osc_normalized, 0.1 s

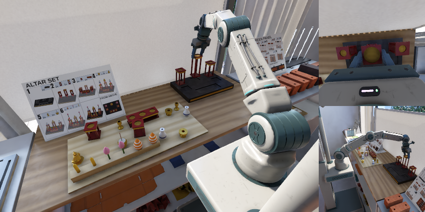R 765 -233 209, 30 0 -96, 1 -100 0, 55. Base. Camera -99 413 587, 74 -30 -60, -41 -91 -6

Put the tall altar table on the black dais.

[0.004, 0.003, -0.028, 0.000, 0.000, 0.000, 0.08, 0.000, 0.000, 0.000]
